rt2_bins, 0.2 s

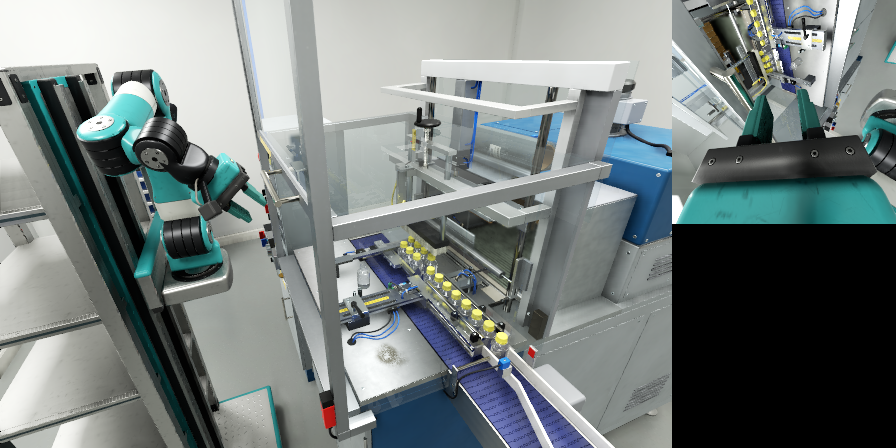R 398 -344 491, 64 12 -76, -77 0 -64, 33. Camera 378 -972 753, 25 85 -46, 94 -32 -7

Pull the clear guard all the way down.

0 128 128 142 128 128 128 167
